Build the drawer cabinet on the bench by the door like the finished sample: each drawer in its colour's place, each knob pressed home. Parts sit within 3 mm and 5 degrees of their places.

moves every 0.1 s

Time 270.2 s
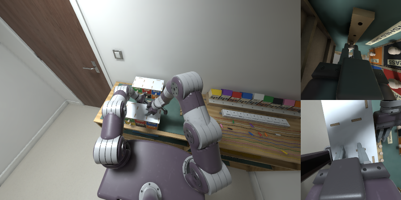C553 R498676348450586509520502598040e537564313 L503707384570571486519500598017e464615347

R501511498 L499474499494495500500
L498467499488490500500
L496459498481483499500
L493454495475477498500
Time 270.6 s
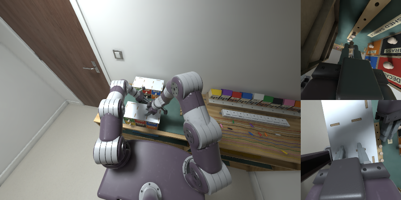C553 R498676348450586509520502598040e537564313 L501692384573567486500520598017e462604347

L491454491471474497500
L491457488470475497500
L490462485469475497500
L490467481469476496500
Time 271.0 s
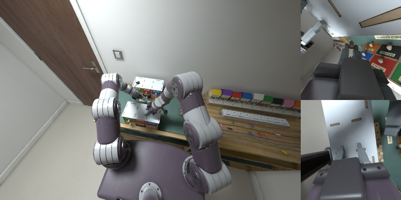C553 R498676349450586509520502598040e537564313 L497675379580558488468559574017e457589344

L489474477468476496500
L488480475468477496500
L488487473468478496500
L488491471467479495500
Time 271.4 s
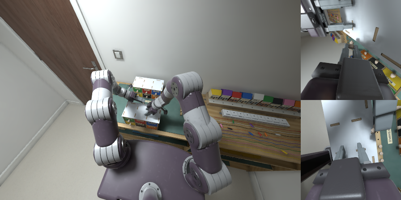C553 R498676349450586509520502598040e537564313 L492668368587548492455585526017e451581339

L488495470466479495500
L488497470467479495500
L489500469467479495500
L489501469467480495500
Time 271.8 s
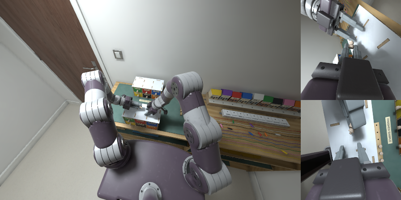C553 R498676349450586509520502598040e538564313 L487667355592539499462588470017e443579335

Re497507503 L490502469466480494500e477501494
L491502470467480494500
L492503471467480493500
L493504472467481493500
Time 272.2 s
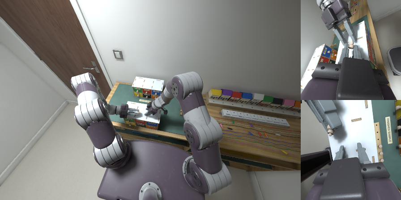C553 R498676349450586509520502598040e538564313 L483667343594532510487564424017e433580331

L495504473467481492500
L497505474467481491500
L498506476467481491500
L500507478467481490500
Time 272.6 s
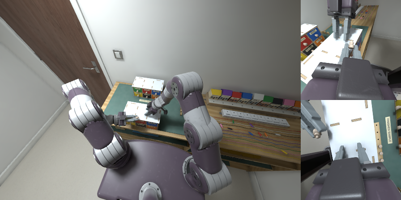C553 R498676349450586509520502598040e538564313 L482670332594527523518521404017e423585326

L501508481468481490500
L501510483468481490500
L500512487468481489500
L500514489468481489500
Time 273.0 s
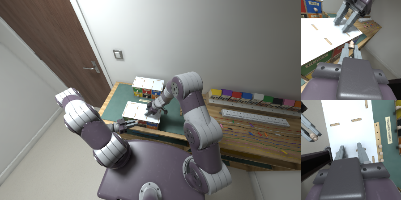C553 R499676349450586509520502598040e538564313 L481674326589525537543471415017e414593320

L501515492468481488500
L500516494469480488500
L499517497470480488500
L498518499469480488500
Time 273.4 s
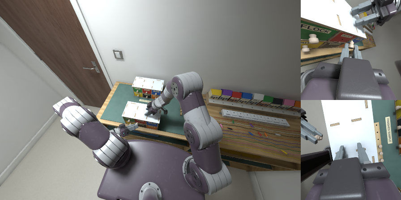C553 R499676349450586509520501598040e538564313 L481681323582529549553430452017e408603314

L498518500470479487500
L498517500472480488500
L499511500482487492500
hold
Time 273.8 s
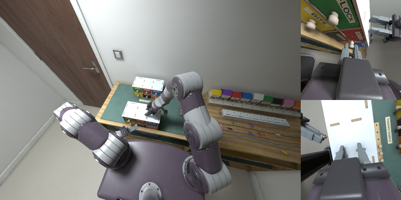C553 R499676349450586509520501598040e538564314 L480687323574535557548413490017e405609311

hold
hold
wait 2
L501500502
hold
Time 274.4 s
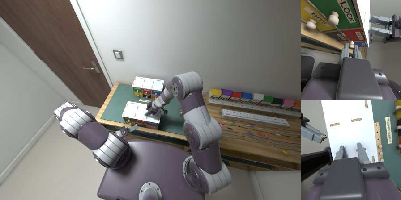C553 R499676349450586509520501598040e538564314 L480687324574535557548413490017e405609312

hold
hold
L508503504
L515505507
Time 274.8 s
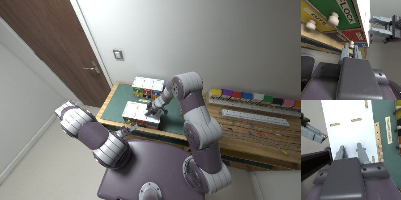C553 R499676349450586509520501598040e538565314 L481687325575535557548413490017e407610314

L518506509
L516506508
L510504505
hold
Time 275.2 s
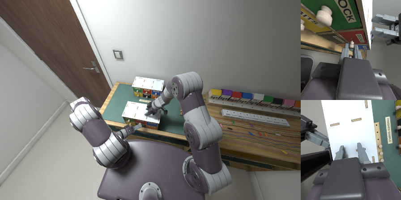C553 R498676349450586509520502598040e537564313 L487690327575535557548413490017e415614323

L501500500
hold
hold
L501499502
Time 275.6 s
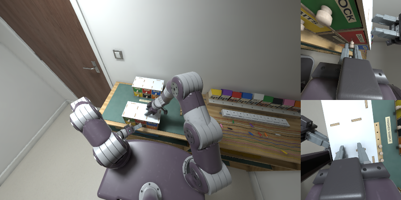C553 R498676349450586509520502598040e538564313 L487690327574535557548413490017e416614323

L502499504
L502500504
L502500504
L501500504
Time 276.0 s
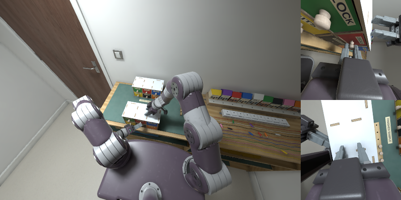C553 R498676349450586509520501598040e538564313 L487690329575535557549413490017e418613325

L501500503
L502500500
L501500498
hold
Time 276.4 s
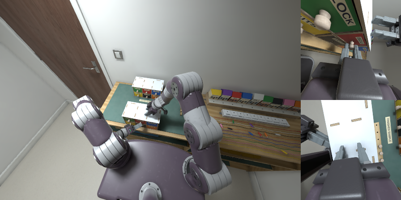C553 R498676349450586509520502598040e538564313 L487690329574535557549413490017e418613325

hold
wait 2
L501499501
L501499502
L502500503
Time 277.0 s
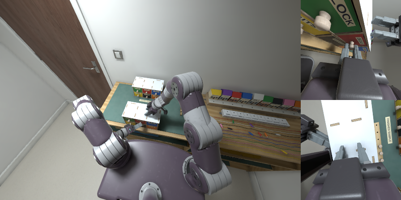C553 R498676349450586509520501598040e538564314 L487690329574535557549413490017e418613325

L502500503
L502500503
L502500503
L501500500
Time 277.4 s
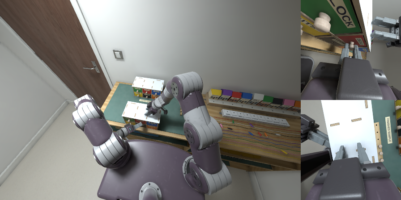C553 R499676349450586509520501598040e538565314 L487690330574535557549413490017e419613327

hold
hold
hold
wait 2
L501500501500500500511
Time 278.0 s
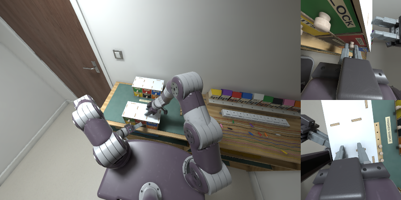C553 R498676349450586509520502598040e538564313 L487690330574535557548413490017e419613326

R501512499
hold
L500500494
L499500485
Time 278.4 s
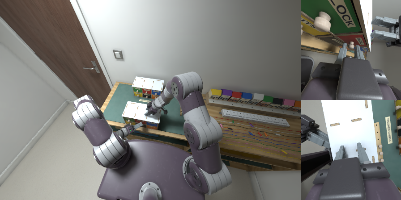C553 R498676349450586509520502598040e537565314 L487690329575535557548413490028e417613325

L499500486
L500500494
hold
hold
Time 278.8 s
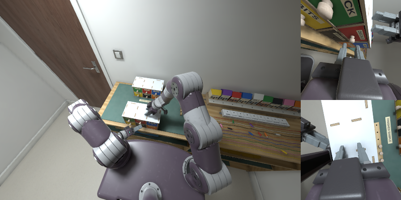C553 R498676349450586509520502598040e538565314 L487690325574535557548413490028e413615320

L501500501500500500473
hold
hold
hold
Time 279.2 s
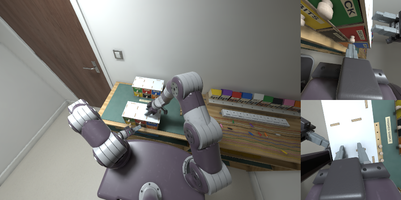C553 R498676349450586509520502598040e538565314 L487690325574535557548413490000e413615320

L501500502
L502500505
L503500509
L503499511
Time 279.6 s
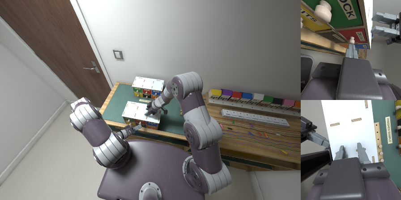C553 R498676349450586509520501598040e538565314 L488690327575535556548413490000e415615323

L502499512
hold
L501502509
R501513499 L499502501
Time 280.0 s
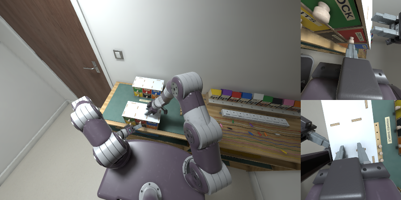C553 R499676350450586509520501598040e538565315 L488690328575535556548413490000e417614325

L498502496
R501513498 L500501495
hold
R501512499
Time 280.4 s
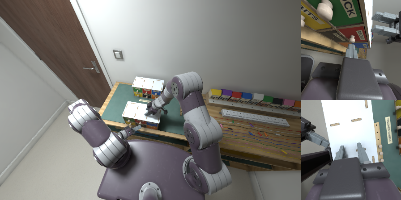C553 R498676349450586509520502598040e538565314 L487690325574535557548413490000e413615320

hold
hold
L500500498
L500499495501501501500
L501496493505505504500
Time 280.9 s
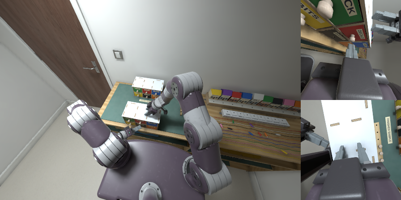C553 R498676349450586509520502598040e538565314 L487690324575535557549413489000e412615319

L502490493510510507527
L503484494518516510500
L504479497524521513500
L503477500528523514500
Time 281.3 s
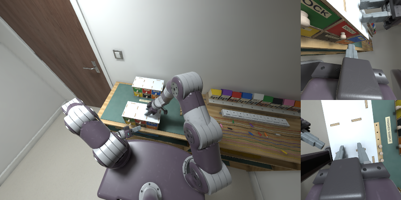C553 R498676349450586509520501598040e538565314 L487684322581533549555427459000e412607318

L501478503530523514500
L500480507531522514500
L499481510531521514500
L499482512531520513500
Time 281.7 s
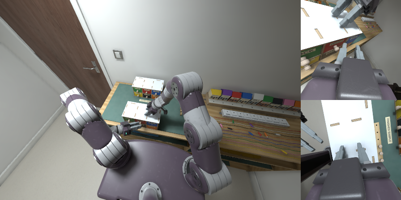C553 R498676349450586509520502598040e538565314 L487675324588532536546467417027e418593322

L499484514531519512500
L499487518532519512500
L499489521532518513500
L500490524533518513500
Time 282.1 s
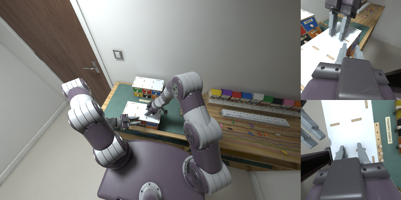C553 R498676349450586509520502598040e538565314 L486669330590535526521517404027e427581325

L501492526533518512500
L503493527533518511500
L505494528533519511500
L507494528532519510500
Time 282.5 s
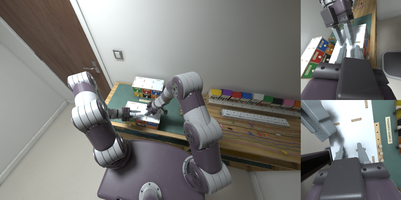C553 R498676349450586509520502598040e538565314 L487666341590540519490562422027e436575328

L508494529532519509500
L510496529532520509500
L511497530533521508500
L512498530532521508500
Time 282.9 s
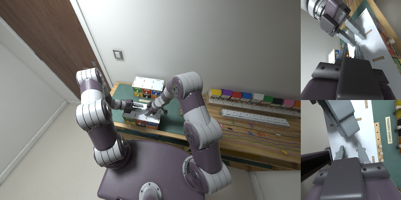C553 R498676349450586509520502598040e537565314 L490665353589544512462586466027e445573331

L513499529531521507500
L515502529531522507500
L516506529531524507500
L517511528530524507500
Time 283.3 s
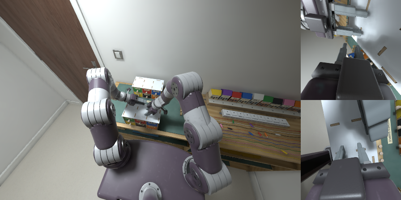C553 R498676349450586509520502598040e537565314 L496666366587549503451585521027e452575335

L517515526530524507500
L518520525529525506500
L518524524528526506500
L518528522528526506500
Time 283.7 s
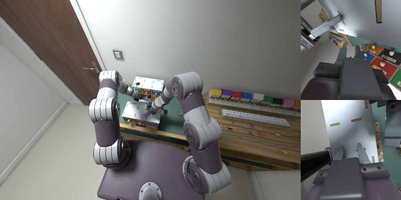C553 R498676349450586509520502598040e537565313 L503673376582558494463560570027e460584341

L517532520529526505500
L517536516528526504500
R501511498 L516540512527527504500
L515545506527528503500
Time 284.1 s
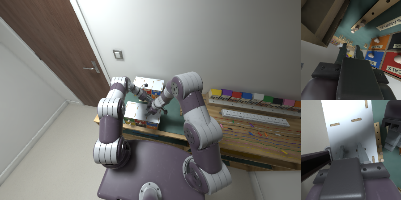C553 R498676348450586509520502598040e537564313 L510688383574566488495524597027e467598345

L513544501525526502500
L508529499516516501500
hold
hold
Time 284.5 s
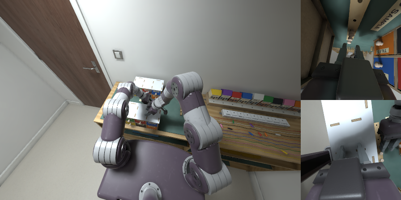C553 R498676348450586509520502598040e537564313 L514700384570570486520500598027e471608346

hold
hold
L500500500500500500500
L499506499
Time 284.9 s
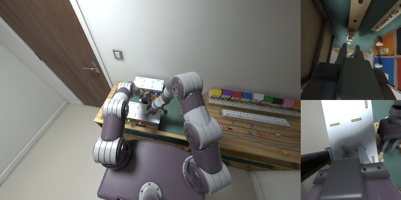C553 R498676348450586509520502598040e537564313 L514700384570570486520500598027e471608346

L497517499
L496522499
L497520499
L499513499
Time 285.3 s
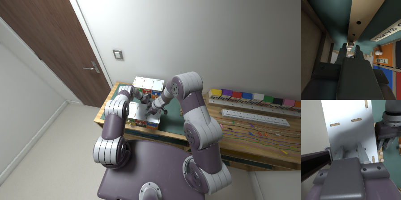C553 R498676348450586509520502598040e537564313 L512708383570570486520500598027e470615347

L500505499
hold
hold
hold
L500500500500500500473
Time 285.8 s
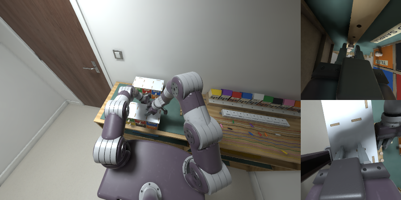C553 R498676348450586509520502598040e537564313 L512709383570570486520500598027e470616347

hold
hold
hold
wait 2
L501493500
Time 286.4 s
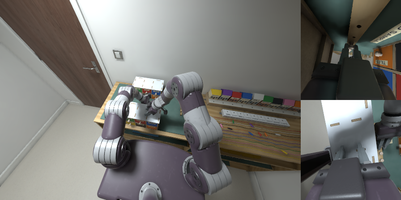C553 R498676348450586509520502598040e537564313 L512709383570570486520500598017e470616347

L500484500499499500500
L498475500496495500500
L494468499490490499500
L488458498482483498500
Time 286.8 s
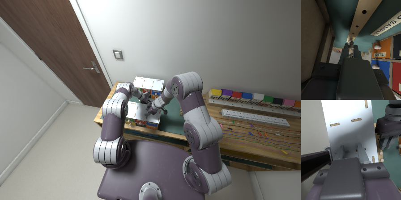C553 R498676349450586509520502598040e537565313 L511700383571569487512506599017e468607346

L483452496476477496500
L481452493473474495500
L480456489472474495500
L480462485472475494500
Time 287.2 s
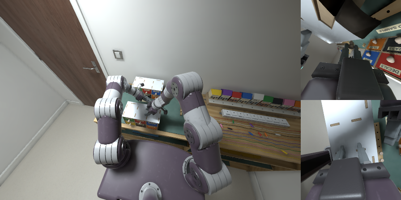C553 R498676349450586509520502598040e537564313 L503680381579561491478541589017e461591343

L479467481471475493500
L480474476470475492500
L480480473470476492500
L481486471470477492500
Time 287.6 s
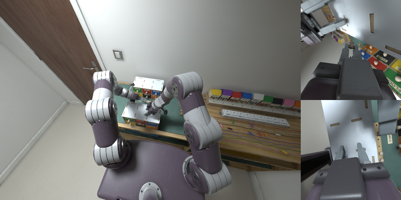C553 R498676349450586509520502598040e537564313 L495669371587549499458575551017e452581338

L483490469469478492500
L486495467469479492500
L487497466469479492500
L489500466469479491500
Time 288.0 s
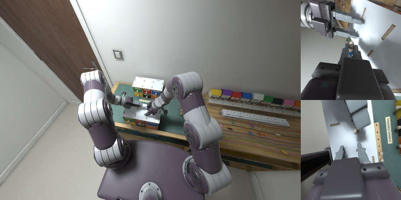C553 R498676349450586509520502598040e538564313 L488665358591540508460591500017e443577332

L491502467469479491500
L493504467468479490500
L495505467468479490500
L497507468468480490500
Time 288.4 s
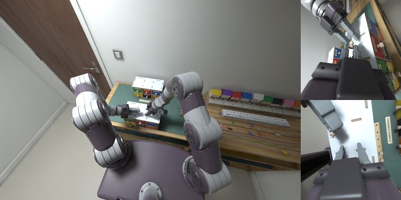C553 R498676349450586509520502598040e538564313 L485667344592533521481584449017e434579327

Re497507503 L499509469469480490500e476513493
L501511470469480489500
L502514472468480489500
L504517475468481489500
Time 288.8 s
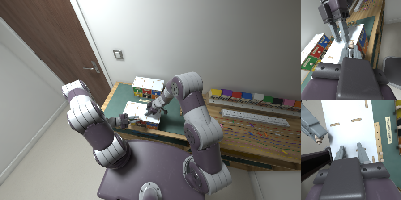C553 R498676349450586509520502598040e538564313 L484671331589531533513552416017e424586323

L504519478469481490500
L504522481469481490500
L503525483469480490500
L503527486469480491500
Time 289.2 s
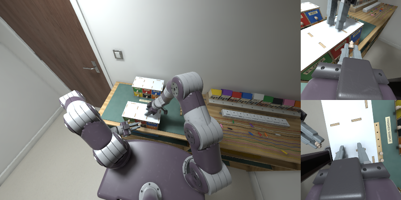C553 R499676349450586509520502598040e538564313 L486680323583534543544507410017e415598318

L502528489469480490500
L500528492470480490500
L498528496470478489500
L495528501471477489500
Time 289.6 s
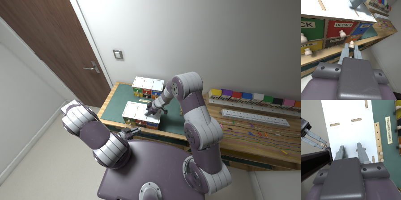C553 R499676349450586509520501598040e538564313 L486692319575542550565462435017e411611314

L492528505473476488500
L489527510475475487500
L489524512478476487500
L493515508486484492500
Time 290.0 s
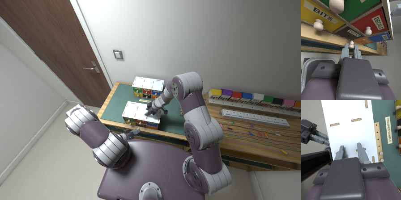C553 R499676349450586509520501598040e538564313 L481703323565548558570431479017e411620315

hold
hold
hold
L507502504
